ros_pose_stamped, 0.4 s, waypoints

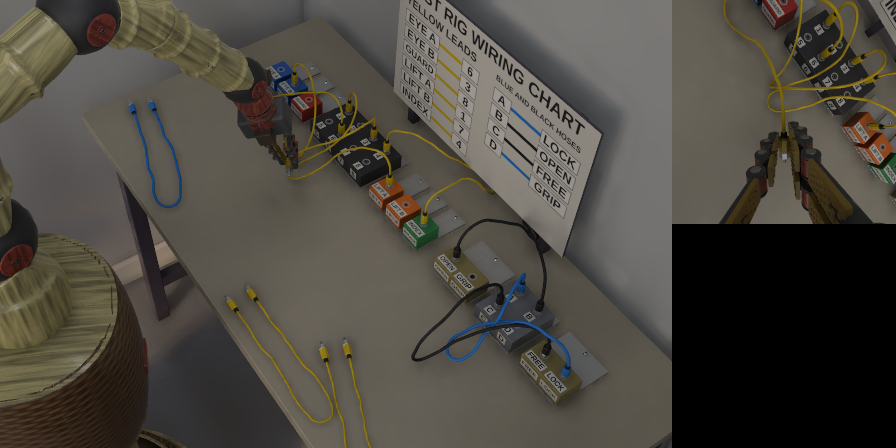R 511 367 129, 27 19 -94, 95 -20 23, 13. Base. Camera 378 -916 1502, 11 62 -78, 99 -17 1
pose: {position: {x: 0.5105, y: 0.3673, z: 0.1293}, orientation: {x: 0.754, y: 0.634, z: 0.169, w: 0.013}}
gripper: {position: 0.0127}
base: {forward: 0.0000, left: 0.0000, turn_left: 0.000}

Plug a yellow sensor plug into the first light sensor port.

pose: {position: {x: 0.5002, y: 0.4937, z: 0.1640}, orientation: {x: 0.693, y: 0.607, z: 0.386, w: -0.034}}
gripper: {position: 0.0000}
base: {forward: -0.0001, left: 0.0001, turn_left: 0.000}
